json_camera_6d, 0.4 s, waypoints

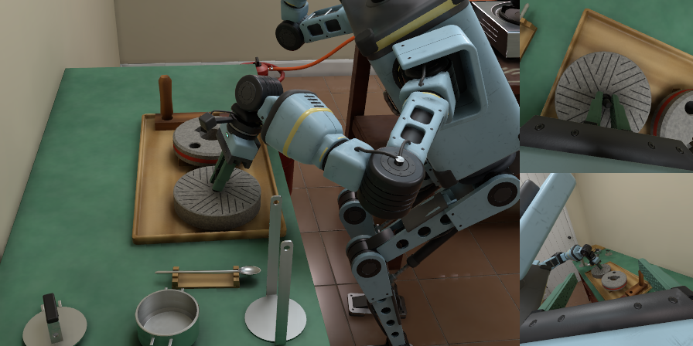R 57 -526 1574, -41 55 -72, -91 -29 30, 110. L -86 17 1287, -41 81 42, -26 -54 80, 15. Camera 795, 3 -83 -55
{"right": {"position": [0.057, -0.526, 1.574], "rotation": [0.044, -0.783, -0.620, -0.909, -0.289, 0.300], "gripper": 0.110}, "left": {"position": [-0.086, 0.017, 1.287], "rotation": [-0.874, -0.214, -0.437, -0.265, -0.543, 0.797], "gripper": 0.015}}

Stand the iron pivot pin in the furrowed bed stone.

{"right": {"position": [0.056, -0.526, 1.574], "rotation": [0.043, -0.783, -0.621, -0.909, -0.288, 0.300], "gripper": 0.110}, "left": {"position": [-0.086, 0.022, 1.290], "rotation": [-0.878, -0.207, -0.432, -0.265, -0.540, 0.799], "gripper": 0.030}}
